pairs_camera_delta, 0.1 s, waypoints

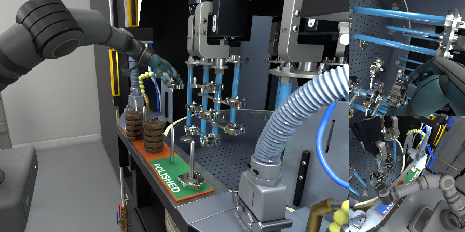R 5 -108 747, 58 77 -27, 63 -22 74, 32, tips 13 8 104, 13 67 105, 6 38 52. Base. Camera 1163, 1 -96 -29

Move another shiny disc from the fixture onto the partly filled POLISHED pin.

position x=-44 y=+42 z=-98 rotation rx=-0.4 ry=+4.0 rz=+1.5 grip=-15 thumb thumb_x=+0 thumb_y=+20 thumb_z=-3 index index_x=+1 index_y=-19 index_z=-3 middle middle_x=+0 middle_y=+0 middle_z=+0 | base forward=+0 left=+0 turn_left=+0.0
